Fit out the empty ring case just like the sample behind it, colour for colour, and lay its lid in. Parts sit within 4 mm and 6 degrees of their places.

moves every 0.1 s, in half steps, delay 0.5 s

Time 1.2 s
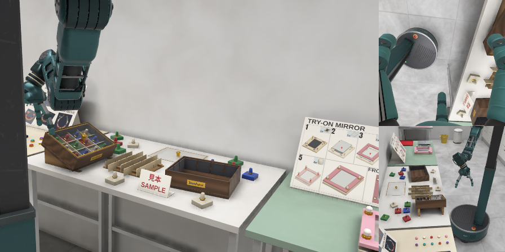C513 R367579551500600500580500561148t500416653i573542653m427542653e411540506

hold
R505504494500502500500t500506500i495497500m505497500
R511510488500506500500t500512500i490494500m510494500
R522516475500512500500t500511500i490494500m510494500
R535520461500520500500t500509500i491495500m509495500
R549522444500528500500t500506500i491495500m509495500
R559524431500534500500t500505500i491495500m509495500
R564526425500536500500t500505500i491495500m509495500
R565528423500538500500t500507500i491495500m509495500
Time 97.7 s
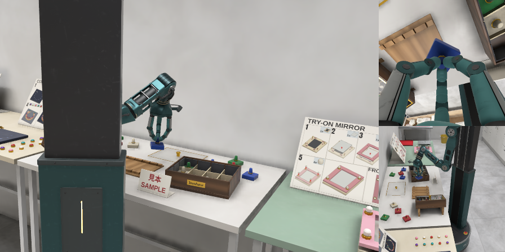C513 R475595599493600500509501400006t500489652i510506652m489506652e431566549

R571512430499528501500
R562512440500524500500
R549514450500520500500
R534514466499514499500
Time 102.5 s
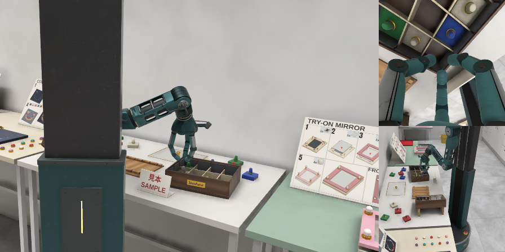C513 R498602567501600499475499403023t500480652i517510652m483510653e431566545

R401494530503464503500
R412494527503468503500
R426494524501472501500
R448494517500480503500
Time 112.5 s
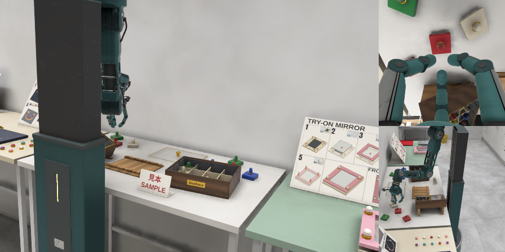C513 R413604686500600499550499413023t500480652i517510652m483510653e424564607

R500542500e500542498
R500550500e500546498
R500548500e500544498
R500538500e500542500
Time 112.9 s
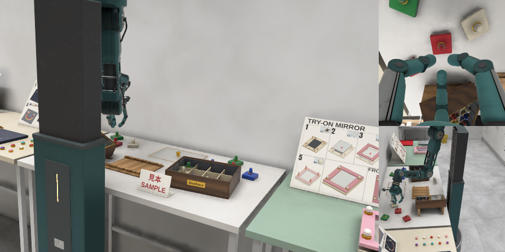C513 R413604686500600500550500413023t500480652i517510652m483510653e424564607

R500520500e500530502
hold
hold
hold
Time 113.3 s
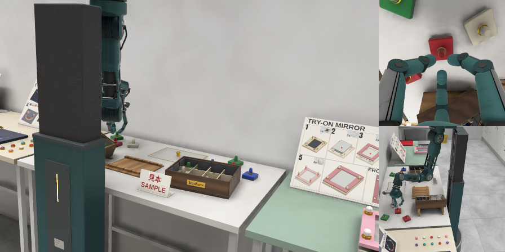C513 R413612686500600500550500413023t500480652i517510652m483510653e424571607

hold
R500504500i499500500m501499500
R498514500t500504500i496497500m505497500
R498524498
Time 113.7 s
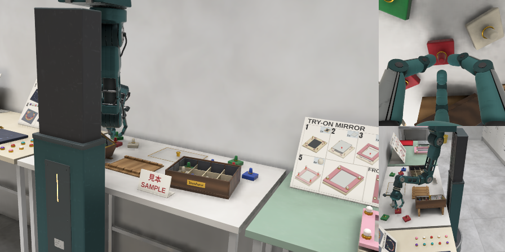C513 R413617686500600500550500413023t500480652i517510652m483510653e424577607

R498522498t500504500i495497500m505497499
R500510500t500504501i495497500m505497500
Rt500504500i495497500m505497500
Rt500505500i495497500
R500496500t500504498i495497497m505497497
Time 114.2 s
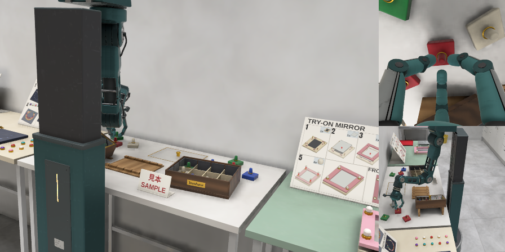C513 R413617686500600500550500413023t500480652i517510653m483510653e424577607

R502488498t500510494i487493491m513493491
R507470493500504500500t500515491i480489486m520489486
R516452486500508500500t500516491i480488486m520489486
R532444473500512500500t500515492
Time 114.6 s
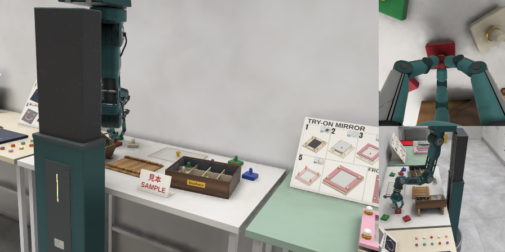C513 R413621686500600500550500413010t500486653i511507653m489506653e424577606

R549442457498518502500
R563450443498526502500
R573460434498530500500
R577472431496532499500
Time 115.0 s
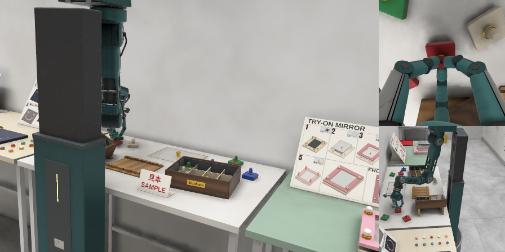C513 R414618685500600500549500413007t500487652i510506652m490506652e424577606

R580478429496532501500
R580484429496532501500
R580490429496532501500
R580494429496532499500
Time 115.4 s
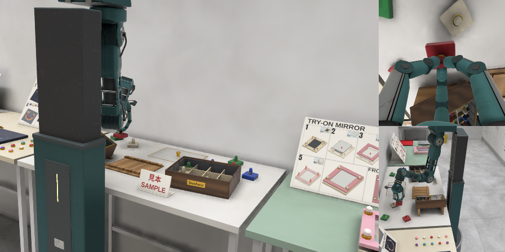C513 R423606677499600500537500407007t500487652i510506652m491505652e426578602

R580494429498532500500
R580496429498532500500
R580498429496532501500
R580498429496532501500
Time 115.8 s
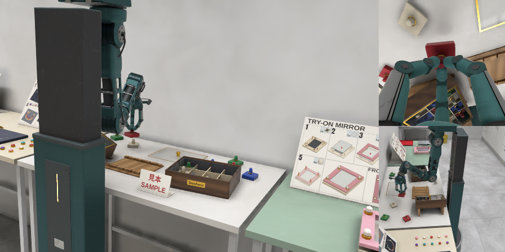C513 R439601662497600499515499401007t500487652i510506652m491505652e427579593

R582498429498532500500
R582500427498532500500
R582500427498532502500
R582500429496532501500
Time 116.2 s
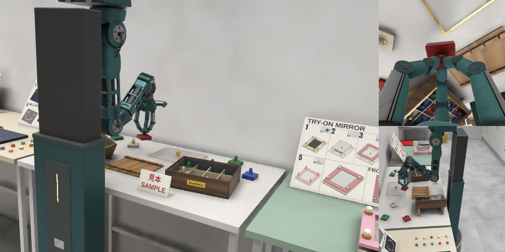C513 R456599647496600499491498400007t500487652i510506652m491505652e426580586

R582500429496532499500
R582500429498534500500
R580500429498532502500
R582500427498532502500
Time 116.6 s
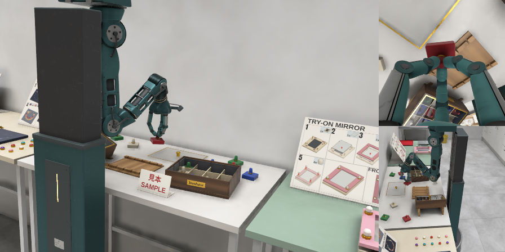C513 R473599632494600499468497405007t500487652i510506652m491505652e426580586

R582502427498532502500
R582504429500532500500
R577504431500532500500
R568506439498528500500
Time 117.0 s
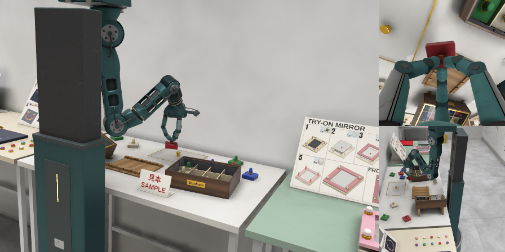C513 R489599617492600500446496416007t500487652i510506652m491505652e433579588

R556510450498522500500
R540514466498516500500
R523514479500510500500
R509508491
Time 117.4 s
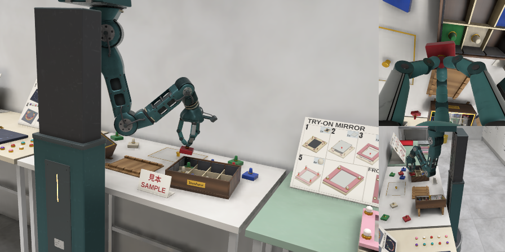C513 R506599602490600502428494431007t500487652i510506652m491505652e445577586

hold
R500500500
hold
R500502500
